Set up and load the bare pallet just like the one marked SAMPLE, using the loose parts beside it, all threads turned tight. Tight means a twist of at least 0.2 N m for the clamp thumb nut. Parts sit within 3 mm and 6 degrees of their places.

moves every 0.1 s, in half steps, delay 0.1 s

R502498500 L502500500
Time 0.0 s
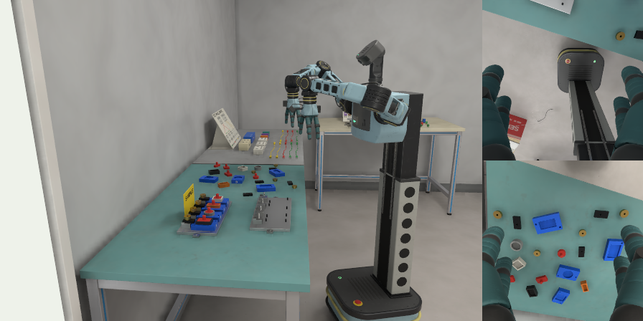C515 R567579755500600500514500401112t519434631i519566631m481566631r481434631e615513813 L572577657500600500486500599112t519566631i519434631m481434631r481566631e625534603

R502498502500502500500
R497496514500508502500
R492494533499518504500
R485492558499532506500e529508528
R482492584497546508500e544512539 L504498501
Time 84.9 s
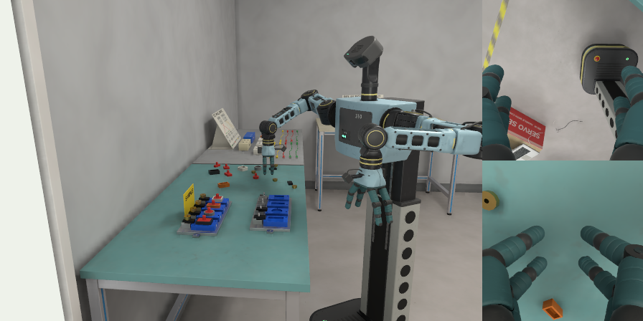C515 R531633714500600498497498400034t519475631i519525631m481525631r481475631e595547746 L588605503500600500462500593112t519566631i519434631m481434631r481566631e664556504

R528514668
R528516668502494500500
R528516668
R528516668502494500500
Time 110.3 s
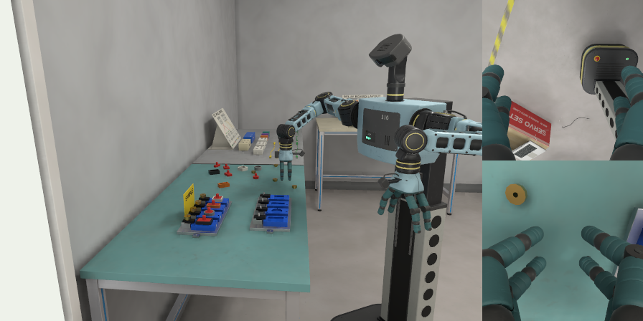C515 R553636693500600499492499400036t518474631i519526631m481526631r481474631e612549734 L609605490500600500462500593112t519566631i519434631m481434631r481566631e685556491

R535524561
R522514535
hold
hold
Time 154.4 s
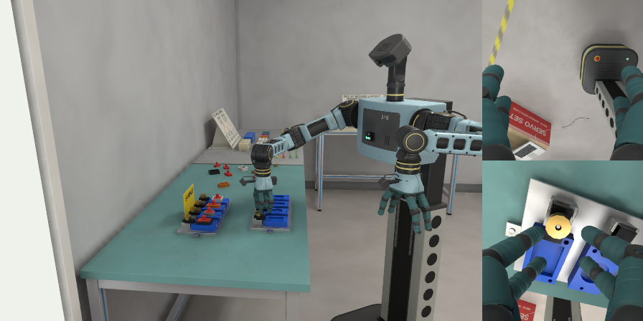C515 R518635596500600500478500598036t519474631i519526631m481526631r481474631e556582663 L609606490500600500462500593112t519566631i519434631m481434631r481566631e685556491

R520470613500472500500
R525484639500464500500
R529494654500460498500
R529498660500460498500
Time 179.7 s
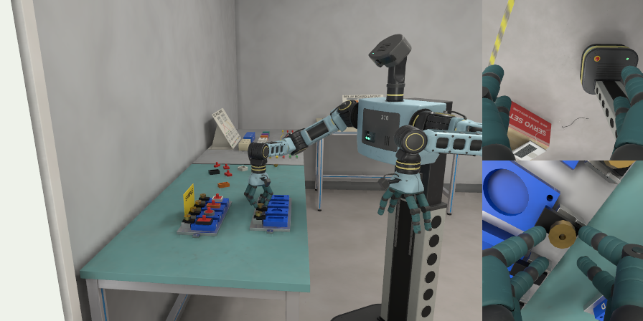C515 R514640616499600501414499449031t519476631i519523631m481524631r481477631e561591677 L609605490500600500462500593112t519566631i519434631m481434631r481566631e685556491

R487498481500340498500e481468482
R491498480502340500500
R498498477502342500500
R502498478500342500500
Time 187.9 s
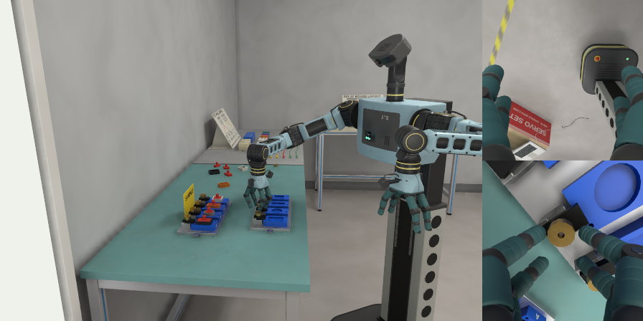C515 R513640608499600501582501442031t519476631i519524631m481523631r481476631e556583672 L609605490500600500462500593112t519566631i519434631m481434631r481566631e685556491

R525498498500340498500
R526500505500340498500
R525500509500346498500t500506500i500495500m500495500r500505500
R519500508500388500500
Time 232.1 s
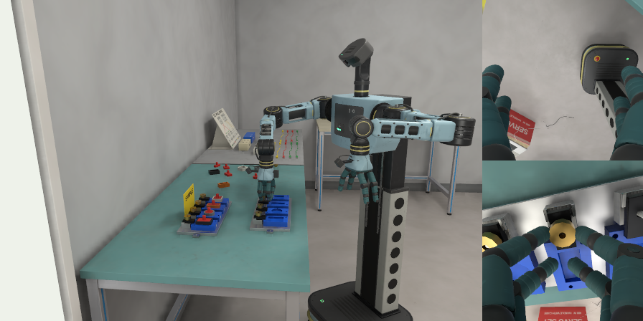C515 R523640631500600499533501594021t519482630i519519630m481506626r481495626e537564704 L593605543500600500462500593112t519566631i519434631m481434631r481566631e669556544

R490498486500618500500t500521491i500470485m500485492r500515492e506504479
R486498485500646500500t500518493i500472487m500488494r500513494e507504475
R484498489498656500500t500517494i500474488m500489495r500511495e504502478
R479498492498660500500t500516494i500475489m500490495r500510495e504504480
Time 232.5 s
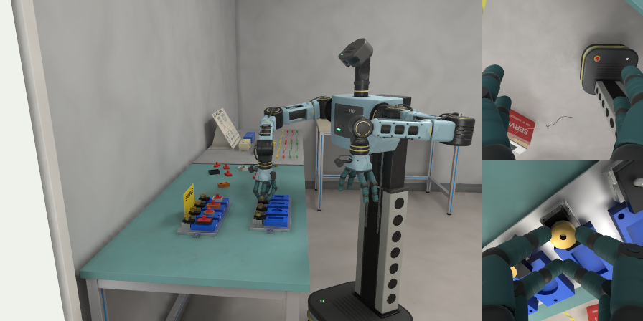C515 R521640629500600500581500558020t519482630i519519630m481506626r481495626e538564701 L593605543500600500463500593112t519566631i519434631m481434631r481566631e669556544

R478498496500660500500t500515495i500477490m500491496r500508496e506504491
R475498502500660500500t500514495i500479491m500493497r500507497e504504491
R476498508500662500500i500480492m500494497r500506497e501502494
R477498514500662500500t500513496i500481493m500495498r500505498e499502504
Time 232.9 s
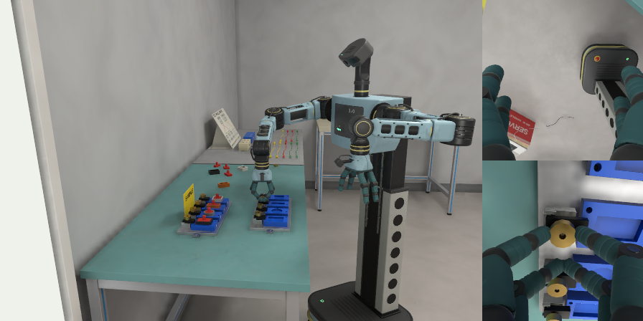C515 R518640628500600500599500485021t519482630i519519631m481506626r481495627e538565700 L593605543500600500462500593112t519566631i519434631m481434631r481566631e669556544

R480498519500662500500t500512496i500482493m500496498r500504498e498500510
R486498522500660500500r500503498e497500516
R489498524500660500500t500511497i500483494m500497499r500503499e496500520
R495498526498660500500i500484494m500498499r500502499e494496523
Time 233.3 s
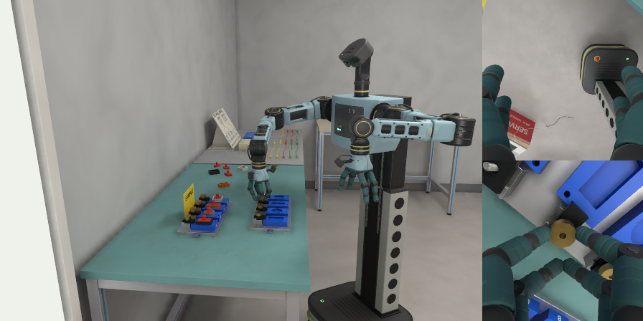C515 R515640631500600500540500408021t519482631i519519631m481507627r481494627e538565702 L593605543500600500462500593112t519566631i519434631m481434631r481566631e669556544

R501498527498662500500
R505498527500662498500t500510497i500486495m500499500r500501499
R512498525500662498500i500487496
R516500521500660498500t500509497i500488496m500501500r500499500e496500520
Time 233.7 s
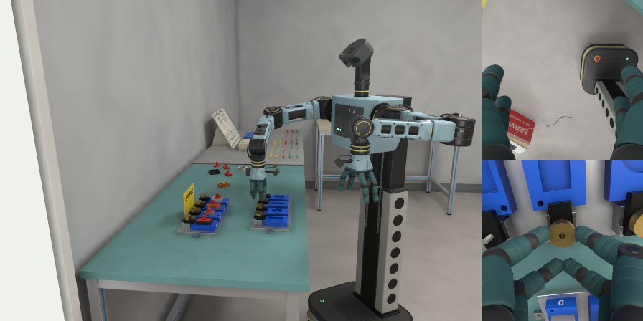C515 R515640634500600499454499411021t519481631i519519631m481507627r481493627e537565706 L593605543500600500462500593112t519566631i519434631m481434631r481566631e669556544

R519498518500660500500e497498518
R522498514500660500500t500508497m500501500e497498514
R525498509500662500500t500509497e498498510
R526500505500662500500i501487496m500499500r500501500e499500504
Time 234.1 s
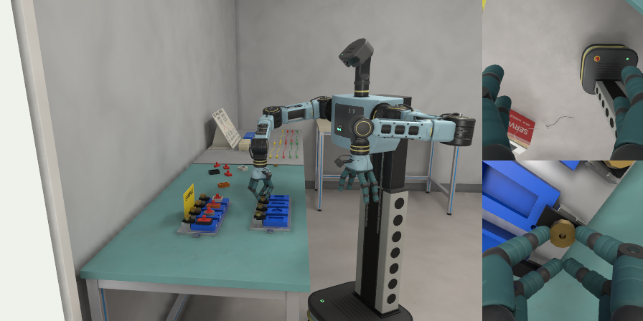C515 R517640636500600500405500469021t519481631i519519631m481508627r481493627e536564709 L593605543500600500462500593112t519566631i519434631m481434631r481566631e669556544

R525498498498662500500t500511497i501485495m500497499r500503499
R524498492498660498500m500496499
R521498488498660498500m500497499e502506488
R517500483500660498500t500510497i501486495m500499500r500501500e504502480
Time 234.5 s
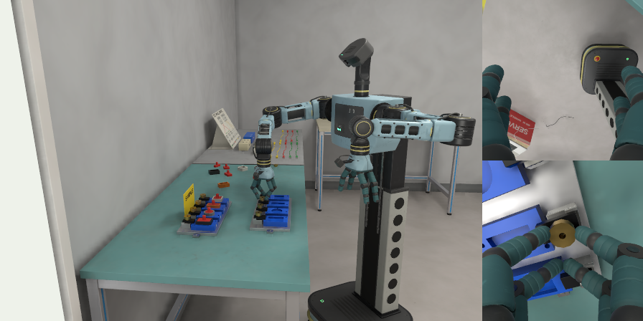C515 R522640636500600499423501563021t519482631i519519631m481507627r481493627e536565709 L593606543500600500462500593112t519566631i519434631m481434631r481566631e669555544

R513500486500634500500t500508497i501487495m500501500r500499500e503502482
R508498491500588500500t500507498i501489497m500502501r500498501e502498488
Ri501490497m500503501r500497501e501500492
Rt500507498i501490497
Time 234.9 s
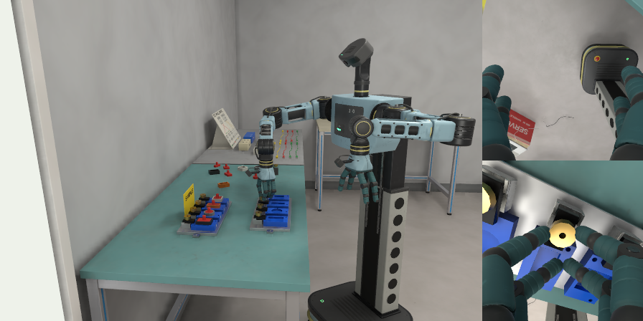C515 R523640633500600499476501597022t519481631i519519631m481508627r481492627e536565707 L593605543500600500462500593112t519566631i519434631m481434631r481566631e669556544

Ri501490497
Ri501490497
Ri501489497m500499500r500501500
Rt500504499i500494498
Rt500499500i500500499m500499500r500501500
Rt500498500i500502500m500503500r500497500
Rt500496500i500504500m500505500r500495500
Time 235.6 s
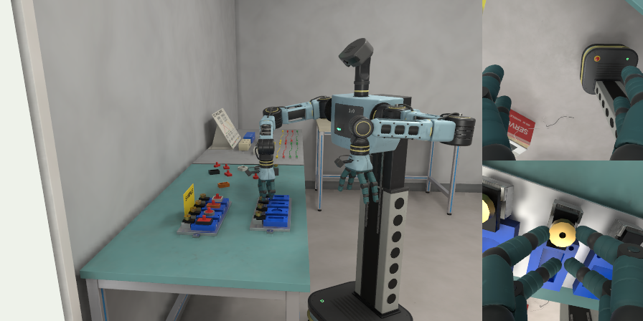C515 R523640633500600499483501599024t519480631i519520631m481509628r481491628e537565707 L593605543500600500462500593112t519566631i519434631m481434631r481566631e669555544

Rt500496500i500504500m500506500r500494500
Ri500503500
Rt500499500i500501500m500507502r500493502
Rm500507502r500493502
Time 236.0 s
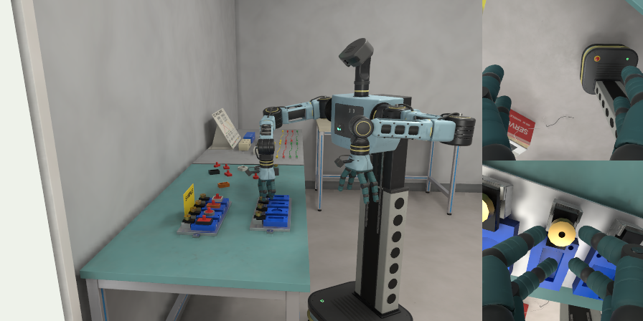C515 R523640633500600499483501599032t519476631i519524631m481515628r481485628e537565707 L593605543500600500462500593112t519566631i519434631m481434631r481566631e669555544

R499500506500474500500m500507502r500493502
R497500514500426500500r500495502
R492500519500384500500m500503501
R488498522500356502500r500498501e497494516
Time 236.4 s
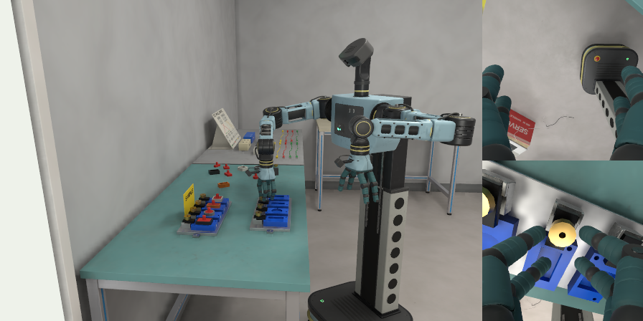C515 R523640634500600499462501593032t519476631i519524631m481522630r481478631e536565708 L593605543500600500462500593112t519566631i519434631m481434631r481566631e669555544

R484498519500346502500e498494512
R481498517500342502500r500499500e499496508
R478498510500340500500m500501500e500496500
R477500506500340500500e501498494
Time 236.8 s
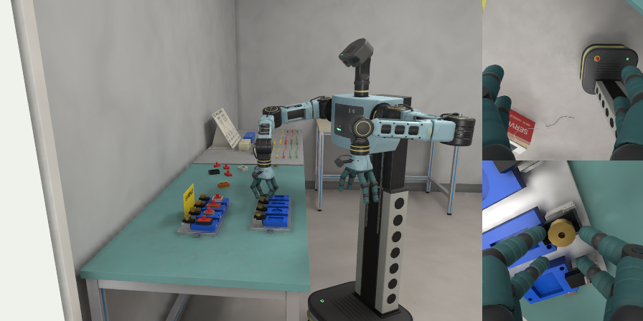C515 R520640637500600499406500533032t519476631i519524631m481523631r481477631e536564710 L593605543500600500462500593112t519566631i519434631m481434631r481566631e669556544

R476500500500338500500e502500488
R477500494500338502500e503502482
R479500490500338502500e504502478
R482498487500340502500e505504474
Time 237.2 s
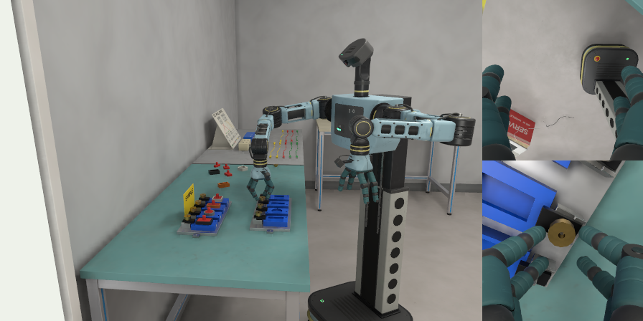C515 R517640636500600499410500457032t519476631i519524631m481524631r481476631e536564708 L593605543500600500462500593112t519566631i519434631m481434631r481566631e669556544

R489498482500340502500e505504472
R494498479500340502500e506504469
R498498477500340502500e507504473
R502498478500340502500e507504473
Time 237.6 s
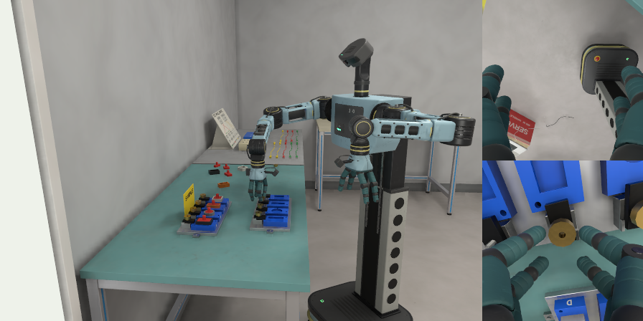C515 R514640633500600499487499401032t519476631i519524631m481524631r481476631e537565703 L593605543500600500462500593112t519566631i519434631m481434631r481566631e669556544

R508498479500340500500e508504477
R514498480500338500500e508502479
R519500485500338502500e504500480
R523500488500338502500
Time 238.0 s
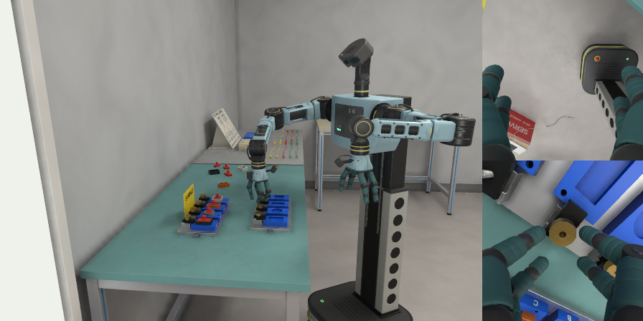C515 R515640629500600499569499428032t519476631i519524631m481524631r481476631e538565700 L593605543500600500462500593112t519566631i519434631m481434631r481566631e669555544

R525498495500340502500
R527498499500340502500
R526498505500340500500e499496506
R524498511500340500500e497494508
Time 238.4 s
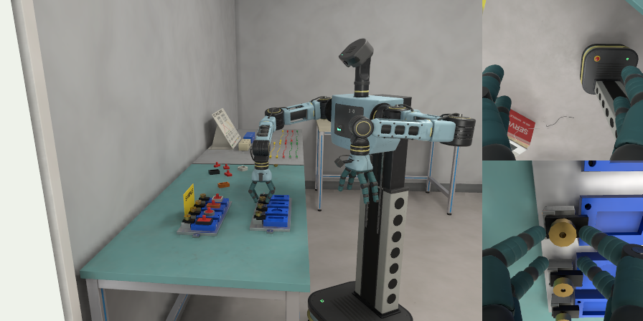C515 R519640628500600499600500497032t519476631i519524631m481524631r481476631e538565700 L593605543500600500462500593112t519566631i519434631m481434631r481566631e669556544

R524498515500340500500e496492511
R521500520500340502500e495498517
R515500519500366500500t500506500i500495500m500496500r500505500e497498518
R509500516500414500500
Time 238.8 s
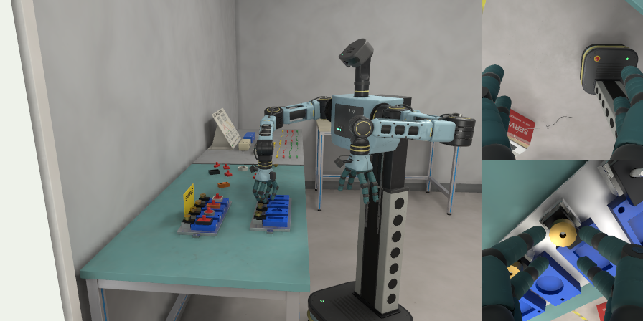C515 R522640629500600499565500576032t519476631i519524631m481524631r481476631e537564702 L593605543500600500462500593112t519566631i519434631m481434631r481566631e669556544

Rt500506500i500495500m500496500r500505500
R503500505500484500500t500501499i500496500m500496500r500504500
Rt500509497i500489496m500490497r500511496
Rt500516494i500478491m500480492r500521491
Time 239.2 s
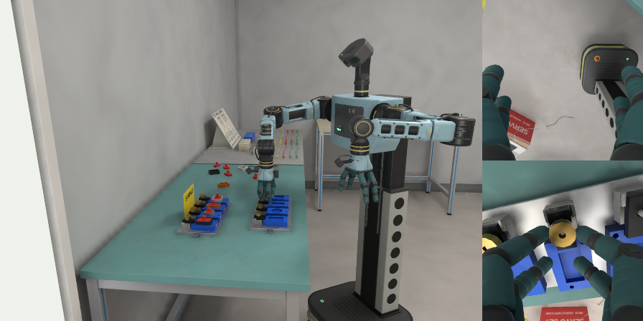C515 R523640631500600500533500594023t519480631i519520631m481519631r481482631e537564704 L593606543500600500462500593112t519566631i519434631m481434631r481566631e669556544

R498498498498526500500t500519492i500474488m500477489r500523488
R495498493498574500500t500516493i500478490m500486493r500514493
R490498488500618500500t500514495i500480492m500493498r500506498e506504481
R484498487500644500500t500512496i500482493m500496499r500503499e506502477
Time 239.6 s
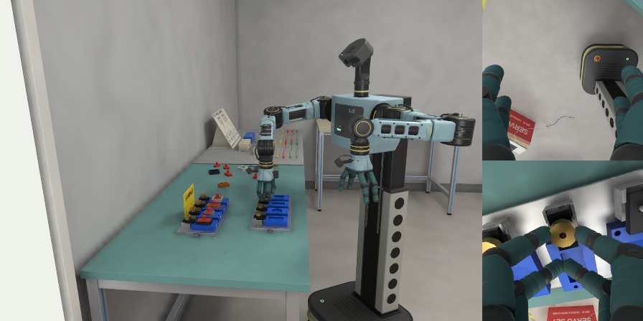C515 R523640630500600499552501586019t519483630i519518631m481507626r481495626e537565703 L593605543500600500462500593112t519566631i519434631m481434631r481566631e669556544

R482498489500656500500t500511496i500484494m500498499r500502499e506502477
R479498494500660500500t500510497i500486495m500499500r500501500e505502483
R476498500500660500500t500509498i500488496m500501500r500499501e505504487
R477498504500660500500t500508498m500501501e503504492
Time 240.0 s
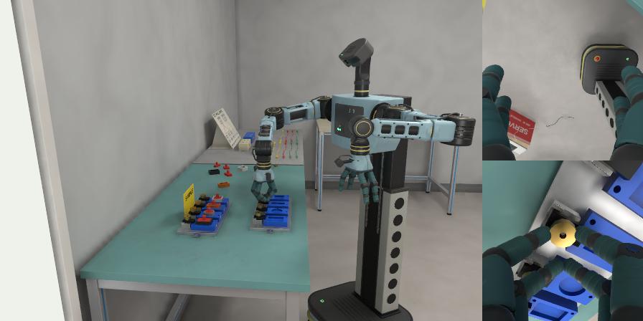C515 R520640628500600499598500517020t519482631i519519631m481508627r481494627e538565700 L593606543500600500462500593112t519566631i519434631m481434631r481566631e669556544

R478498510500660500500t500507498i500489497m500502501r500498501e501502496
R479498514500660500500t500506498i500491497m500504501r500497501e500502502
R482498519498662500500t500505499i500493498m500505502r500495502e496500509
R486498522498662500500t500504499i500494499m500505502r500494502e495500513
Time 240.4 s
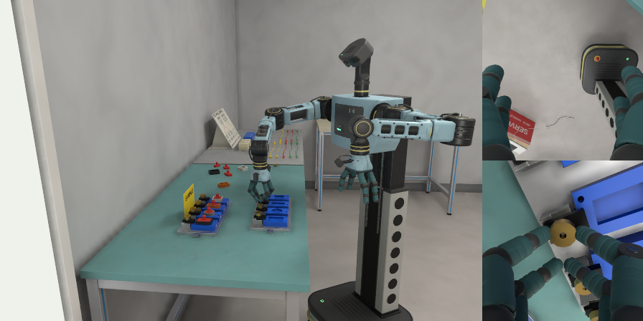C515 R516640629500600500576500435021t519482631i519519631m481510628r481492628e538565701 L593605543500600500463500593112t519566631i519434631m481434631r481566631e669556544

R491498525498662500500m500504501e494500519
R497500526500660498500t500504499i500494499e496500520
R501500527500660498500e496498522
R507500526500660498500t500505499i500494498r500501500e496498524
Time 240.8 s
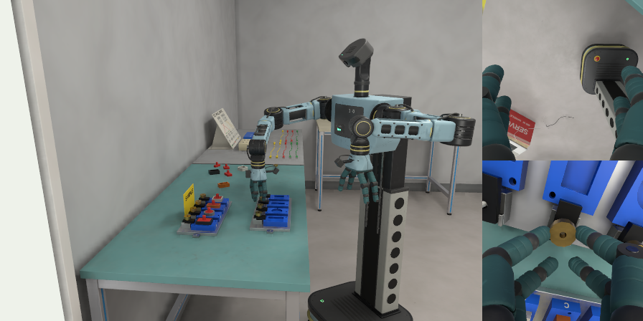C515 R514640633500600499497499400022t519481632i519519632m481515630r481487630e537565704 L593605543500600500462500593112t519566631i519434631m481434631r481566631e669555544

R512500525500660498500i500493497m500499499e496498524
R516500521500662500500t500506498e496498522
R521500518500662500500m500499500e497502518
R524498513500662500500e497498514
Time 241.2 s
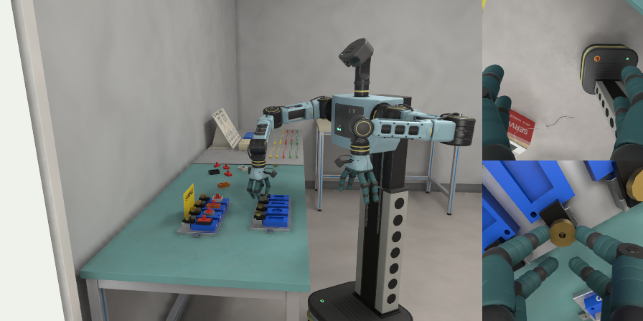C515 R516640636500600499420500440021t519481632i519519631m481514629r481488630e536564708 L593605543500600500462500593112t519566631i519434631m481434631r481566631e669555544

R525498507498660498500t500507498i500492498m500498500r500502499e498500510
R526498503498660498500t500507498i500490497m500497499r500503499e499500506
R525500496500662498500t500508498m500497499e501502496
R524500492500662498500t500507498
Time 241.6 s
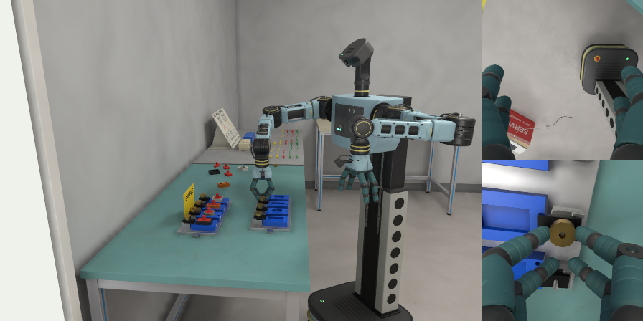C515 R520640637500600499403500524021t518481631i519519631m481512629r481489629e536564709 L593605543500600500462500593112t519566631i519434631m481434631r481566631e669556544

R521498488500662500500i500491497m500499500r500500499
R515498483500660500500t500506498i500493498m500502501r500498500
R511498484500634500500t500505499i500494498m500503501r500497501e504506480
R506498491500588500500m500503501e503500486
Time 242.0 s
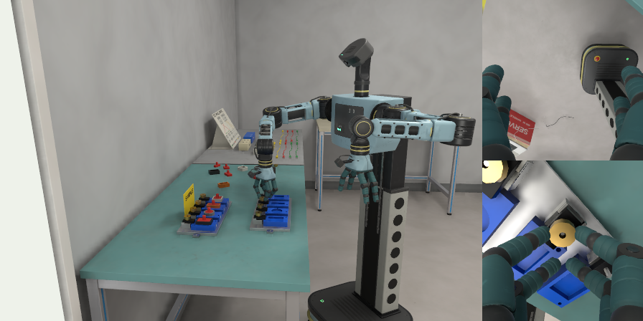C515 R523640635500600499448500585021t518482631i519519631m481511629r481490628e536565708 L593605543500600500462500593112t519566631i519434631m481434631r481566631e669556544

hold
hold
Ri499494498r500499500
Ri499494498m500501500
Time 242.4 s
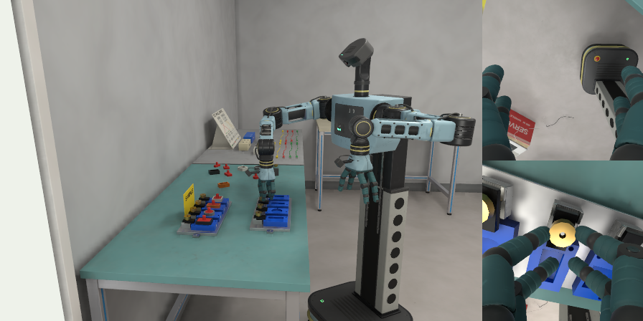C515 R523640633500600500483500599022t518481632i519519631m481514630r481488629e537565707 L593605543500600500462500593112t519566631i519434631m481434631r481566631e669555544

Rt500505498r500499500
Rt500502499i500497499
Rt500500501i500501500m500499500r500501500
Rt500498500i500502500m500502500r500498500
Rt500496500i500504500m500504500r500496500
R502500502t500495499i500505500m500507501r500492501
Ri500503500m500506501r500492501
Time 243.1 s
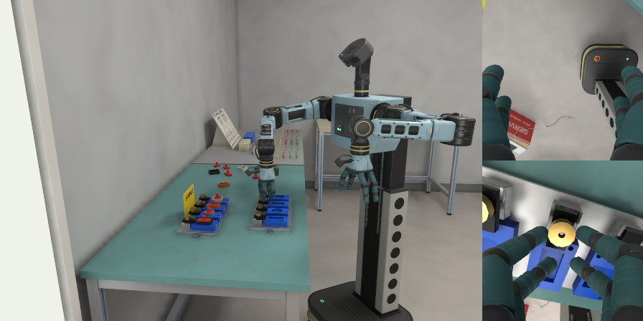C515 R523640633500600500483500599028t518478632i519522631m481517630r481485630e537565707 L593605543500600500462500593112t519566631i519434631m481434631r481566631e669555544

Rt500499499i500501500m500505501
Rr500496501
R501498506498474500500m500502501
R497498514498426500500
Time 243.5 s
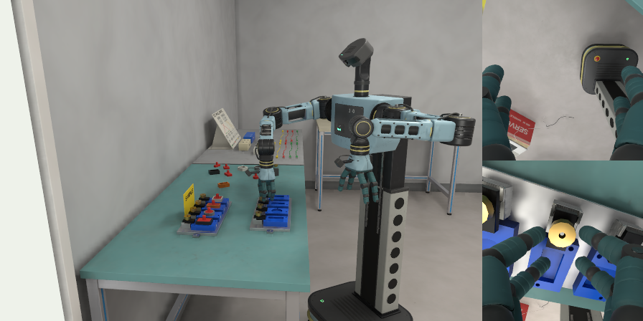C515 R523640633500600499481501598032t518476631i519524631m481522631r481478631e537565707 L593605543500600500462500593112t519566631i519434631m481434631r481566631e669555544

R492500521500382500500m500501500r500499500
R488500522500356502500m500501500r500499500e497496514
R484500519500346502500e497492506
R481498517500342502500e497490504
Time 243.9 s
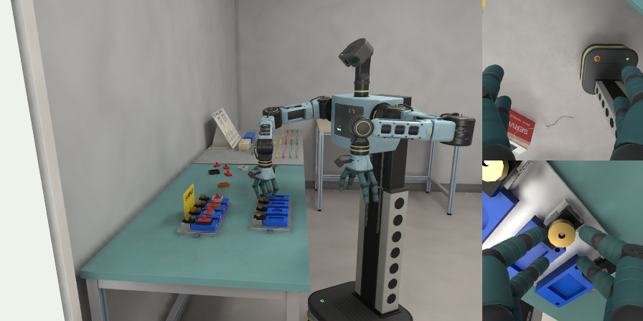C515 R522640636500600499422500562032t518476631i519524631m481523631r481477631e536565709 L593605543500600500462500593112t519566631i519434631m481434631r481566631e669556544

R478498510500340500500
R477498506500338500500
R476500500500338500500
R479500494500340502500e503502482
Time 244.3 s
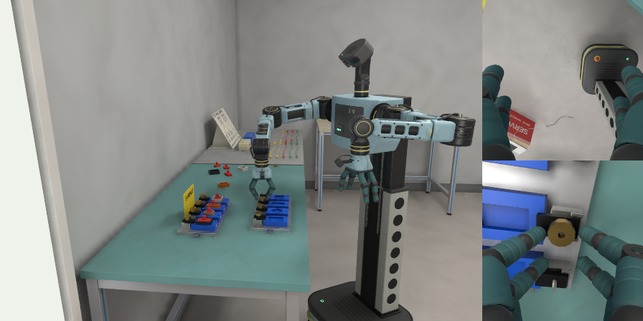C515 R518640637500600499402500478032t518476631i519524631m481523631r481477631e536565709 L593605543500600500462500593112t519566631i519434631m481434631r481566631e669556544

R479498490500340502500e504500478
R482498487500340502500e505498474
R487498481500338502500e505502470
R494498479500338502500e506504469
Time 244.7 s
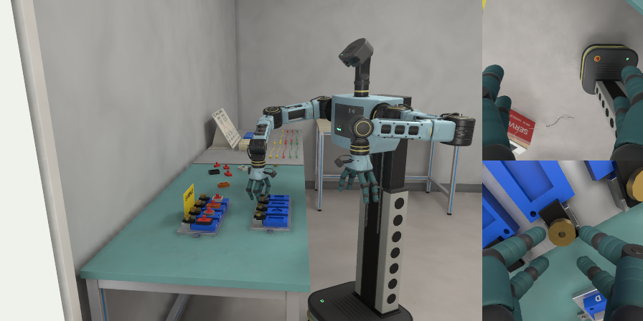C515 R515640635500600500446500416032t518476631i519524631m481523631r481477631e537565707 L593605543500600500462500593112t519566631i519434631m481434631r481566631e669555544

R498498477500338502500e507504473
R504498478500340502500e507504475
R508498479500340502500e507502475
R514500480500340500500e508502479
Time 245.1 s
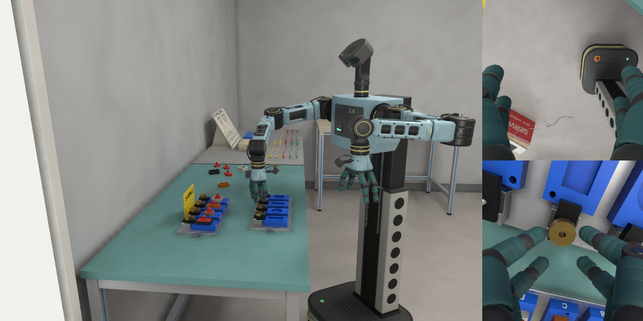C515 R515640630500600499541499409032t518476631i519524631m481523631r481477631e538565702 L593605543500600500462500593112t519566631i519434631m481434631r481566631e669556544

R519500485500340500500e505502483
R523500488500340502500e504500491
R525498495500340502500e501500496
R527498499500340502500e500498500
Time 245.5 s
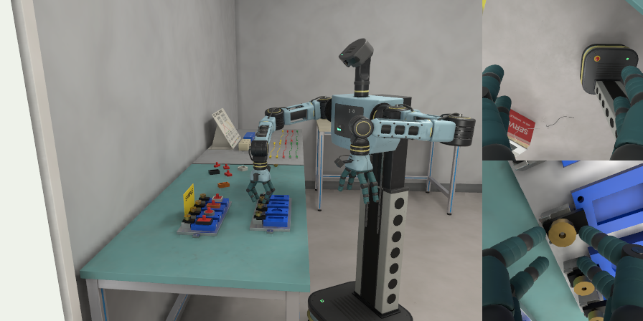C515 R517640628500600499593500464032t518476631i519524631m481523631r481477631e538565700 L593605543500600500462500593112t519566631i519434631m481434631r481566631e669556544

R526498505500338500500e499498506
R524498511500338500500e497496508
R521500516500340500500e495494513
R519500520500340502500
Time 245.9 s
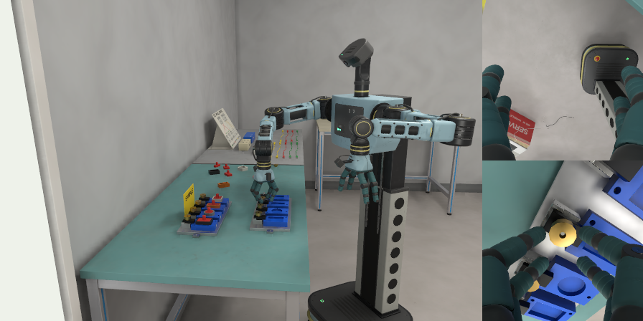C515 R521640629500600500580500560032t518476631i519524631m481523631r481477631e538564701 L593606543500600500462500593112t519566631i519434631m481434631r481566631e669556544

R515500519500366500500t500504500i500495500m500495500r500505500
R510498514500414500500
Rt500504500i500495500m500495500r500505500
R503498505498484500500t500504500i500496500m500496500r500503500
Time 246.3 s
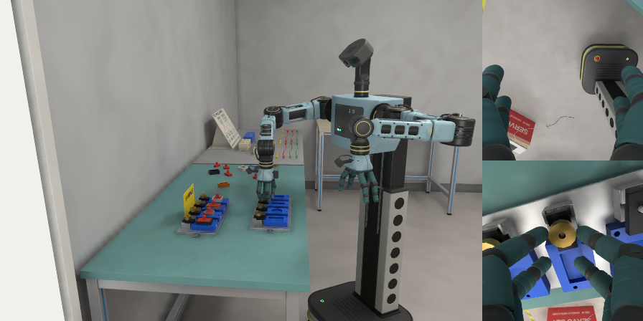C515 R523640631500600500536500593025t518479631i519520631m481520631r481480631e537564704 L593605543500600500462500593112t519566631i519434631m481434631r481566631e669556544

Rt500507498i500488496m500489496r500511496
Rt500516494i500475489m500476489r500524489
R500500498500526500500t500520491i500468483m500471484r500529484
R496498491500574500500t500517492i500473486m500482490r500518490
